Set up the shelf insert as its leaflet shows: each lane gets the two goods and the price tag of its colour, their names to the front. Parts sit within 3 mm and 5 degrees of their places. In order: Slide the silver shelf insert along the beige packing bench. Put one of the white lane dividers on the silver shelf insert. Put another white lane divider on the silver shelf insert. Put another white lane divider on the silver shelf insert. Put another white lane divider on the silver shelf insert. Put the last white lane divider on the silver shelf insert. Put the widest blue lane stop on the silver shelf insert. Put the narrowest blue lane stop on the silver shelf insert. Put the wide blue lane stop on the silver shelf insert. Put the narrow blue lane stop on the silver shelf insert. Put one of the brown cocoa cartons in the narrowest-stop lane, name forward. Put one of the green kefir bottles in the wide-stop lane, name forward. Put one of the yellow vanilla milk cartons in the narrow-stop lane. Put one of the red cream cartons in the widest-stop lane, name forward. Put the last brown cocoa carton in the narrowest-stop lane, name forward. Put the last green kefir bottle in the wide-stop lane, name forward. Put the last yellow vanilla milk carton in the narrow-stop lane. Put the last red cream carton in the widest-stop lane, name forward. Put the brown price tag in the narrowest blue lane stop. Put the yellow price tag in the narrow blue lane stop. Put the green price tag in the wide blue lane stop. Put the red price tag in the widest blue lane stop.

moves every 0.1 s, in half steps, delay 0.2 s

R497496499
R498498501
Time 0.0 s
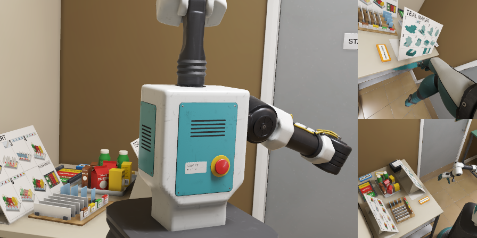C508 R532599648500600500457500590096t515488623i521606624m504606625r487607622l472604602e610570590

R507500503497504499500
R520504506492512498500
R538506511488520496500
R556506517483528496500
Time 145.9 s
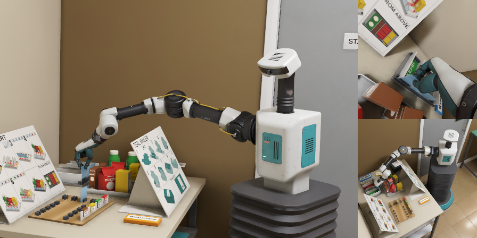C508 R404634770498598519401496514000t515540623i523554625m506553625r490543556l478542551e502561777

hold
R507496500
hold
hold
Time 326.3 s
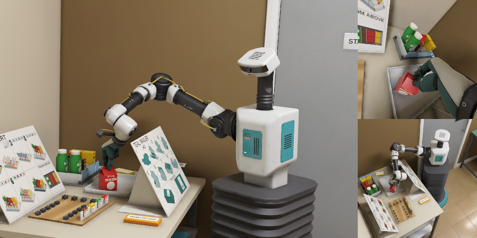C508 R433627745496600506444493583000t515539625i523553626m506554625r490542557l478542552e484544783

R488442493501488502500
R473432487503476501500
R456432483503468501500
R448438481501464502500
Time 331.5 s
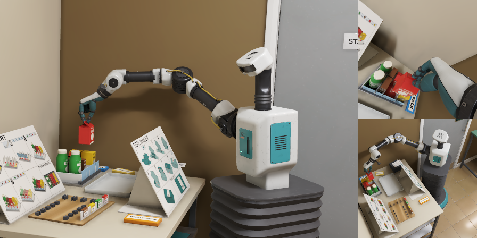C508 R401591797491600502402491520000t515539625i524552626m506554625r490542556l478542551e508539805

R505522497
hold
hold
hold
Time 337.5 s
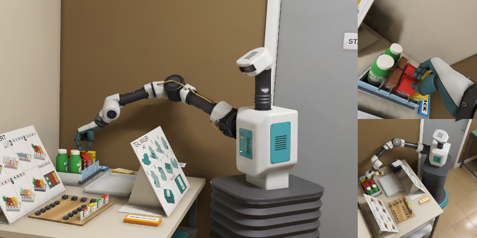C508 R398620797490599506403489523014t515532624i524562625m507562625r490540566l479539559e501546802

Rt500467501i495534501m499482468
R504496500t500463498i492535497m501489460
Rt501473496i494522495m501498469
Ri496510497m501500483
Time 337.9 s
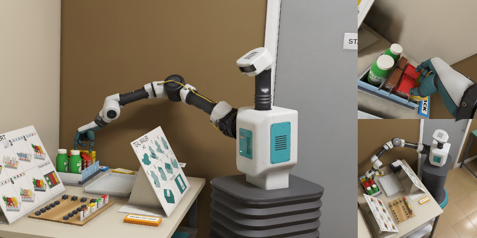C508 R398620797490599506403489523053t515501626i519596627m505543592r490540566l479539560e501546802

Rm500500493
Rm500499497
hold
hold
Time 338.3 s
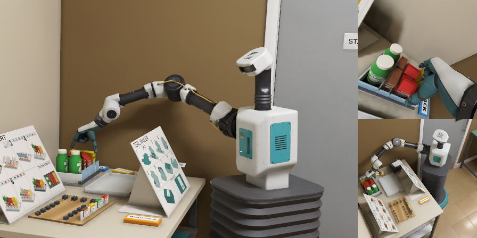C508 R398620797490599506403489523071t515488623i515605624m506544575r490540566l479539560e501546802

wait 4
R509496499498512501500t500513502i500488502
R512498500497524499500t500517500i500483499
R516498499496532498500t500516497i500485496
R519500500496536498500t500511490i500487486
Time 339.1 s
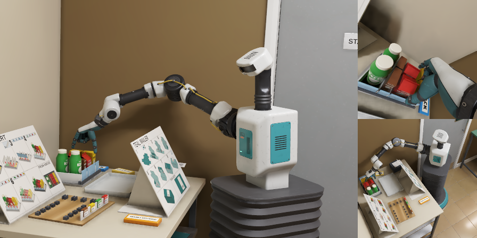C508 R399620797490599506405489529061t515495624i515598625m506543575r490540566l479539560e501546801

R521502499497538499500t501512484i501488485
R525502498497538499500t500510487i501490489
R525502498497538499500t500512492i501491496
R525502498498540501500t499501499i500501500m500500499r500500499l500500499
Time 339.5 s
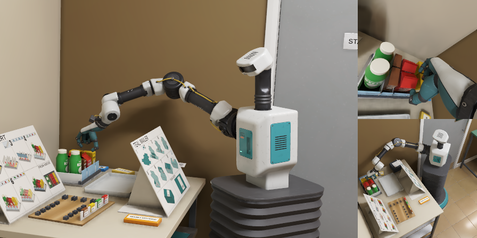C508 R403621797493600505417491555030t516515609i516577609m506543575r490540566l479539560e499542796

R527504497498540501500t500503499i500497499m500500499r499500500l501500500
R528502496497538502500t500500499r500500499
R529502498497538502500i501496499m500500498r500500498l500501499
R532504498498540501500t501503499m500500501r500500501l500501500
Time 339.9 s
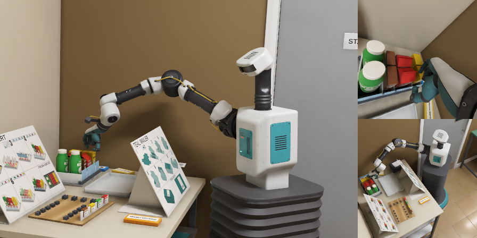C508 R407622797494600505434492574024t516519607i516573608m506543574r490540566l479539559e497540792

R531504497499540503500t500501500i500498500m500500501r500500501
R531504497499538503500t501502500i499500500l500499501
R531502497499538503500i500498500m500500499r500500499l500499500
R534504497498538504500i500501500m500500501r500500501
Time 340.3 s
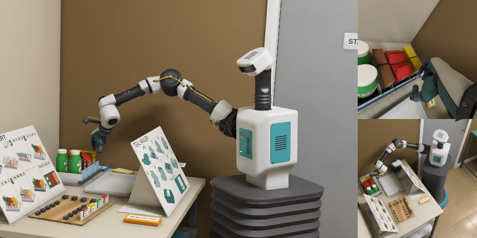C508 R413624797493600506458492590020t516522606i517570607m506543574r490540566l479540559e496539789

R534504497498538504500r500500501
R533504496499538503500m500500501
R535504495499538503500
R535504495499538503500r500500499
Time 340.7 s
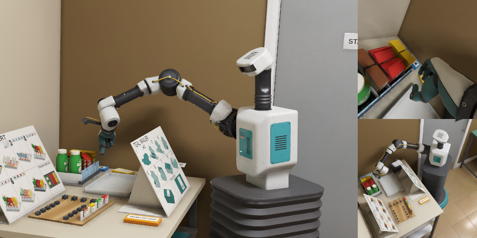C508 R419625797492599506485493599019t517523606i517571607m506543575r490540567l478539559e495539786

R534506497498538504500
R534506497498538504500
R536504496499540503500
R536504496499540503500
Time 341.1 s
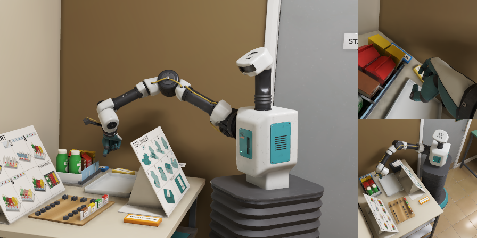C508 R426627796491599508513494599019t517523606i517571607m506543575r490540566l478539559e493539784

R536504496499538503500
R534504497499538503500
R534504497499538506500
R533506496499538506500
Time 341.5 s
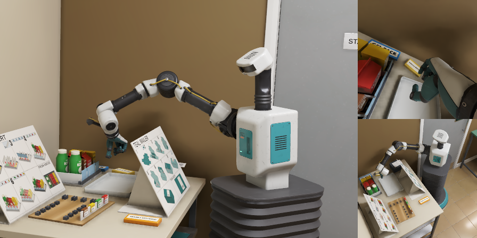C508 R433629796491599510541494591019t517523606i517571607m506543575r490540566l478539559e492541784

R535506495499538503500
R535504495499538503500
R533504496499538503500
R531504497499536503500
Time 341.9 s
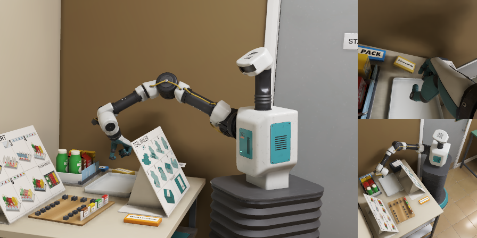C508 R439631795491599512565496576019t517523606i517571607m506543575r490540566l478539559e492543785

R528504496499534503500
R524502497499528503500
R515500498499516503500
hold
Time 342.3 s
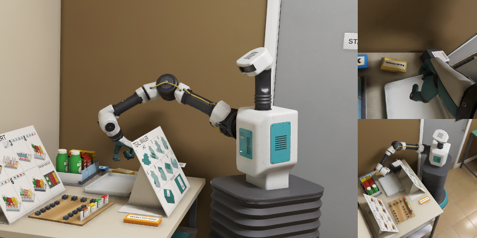C508 R445632795492599514582499557019t517523606i517571607m506543575r490540566l478539559e493544788

R502496499500500500500
hold
hold
R504496500 B500500501
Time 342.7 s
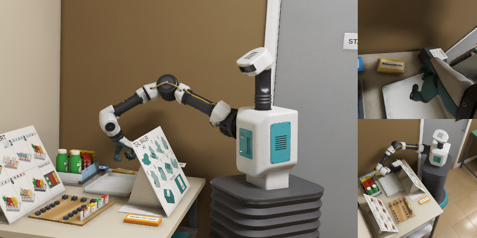C508 R446633795492599514584499554019t517523606i517571607m506543575r490540566l478539559e493545789

B502501509
B504504524
B507507541
B509509554
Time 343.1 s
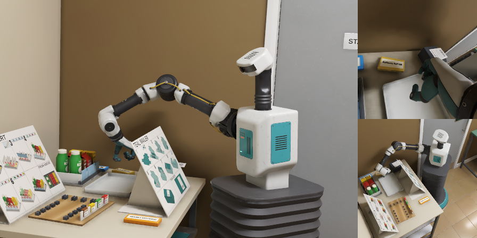C508 R444632792492599514583499555019t517523606i517571607m506543575r490540566l478539559e492545788

B511510563
B512510566
B511510565
B510509557
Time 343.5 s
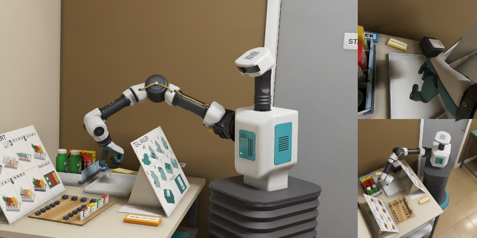C508 R432632760490599512573499568019t517523606i517571607m506543575r490540566l478539559e481545767

B508507546
B505504531
B502502515
B502501511
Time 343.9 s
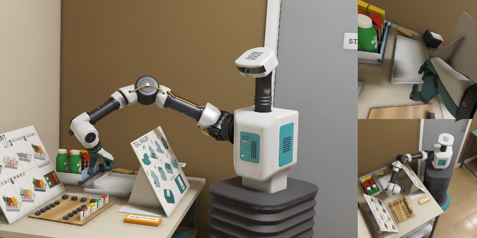C508 R425632730488599511561499579019t517523606i517571607m506543575r490540566l478539559e472545743

B505502521
B508503539
B511505553
B513506562
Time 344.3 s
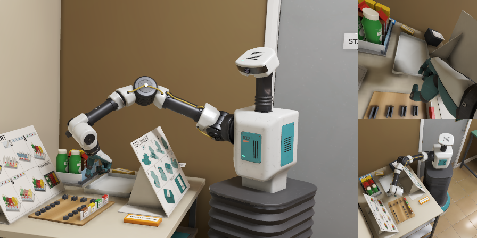C508 R424632720487599509557500582019t517523606i517571607m506543575r490540566l478539559e470545735

B514506566
B514506566
B513505560
B510504549
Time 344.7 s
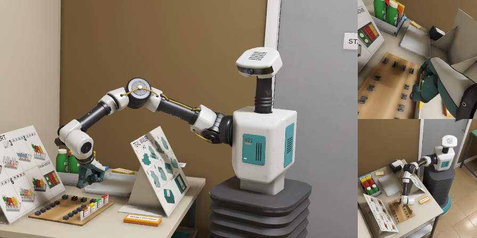C508 R422632682486599507540499592019t517523606i517571607m506543575r490540566l478539559e465545707

B507503534
B504502517
hold
hold
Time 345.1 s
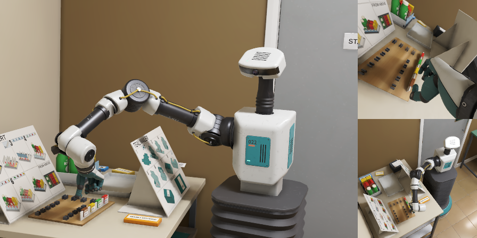C508 R425633657485599506528499596019t517523606i517571607m506543575r490540566l478539559e464545685

hold
hold
hold
R505512508499502503500
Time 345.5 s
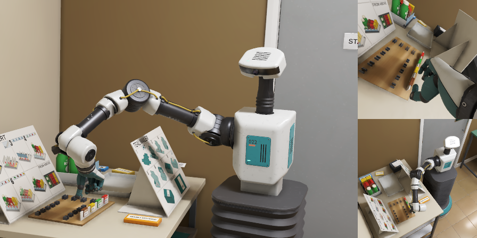C508 R425632657485599505528499596019t517523606i517571607m506543575r490540566l478539559e464545684

R506530517
R505542516499502503500
R504540507
R504534502
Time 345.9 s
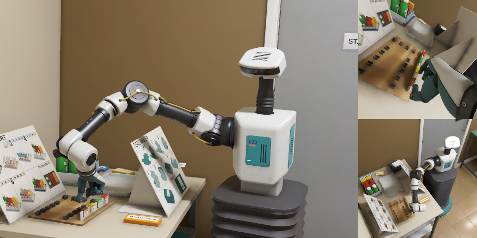C508 R426637659484599505528500596019t517523606i517571607m506543575r490540566l478539559e464546684

R503526501
R503512501
hold
hold
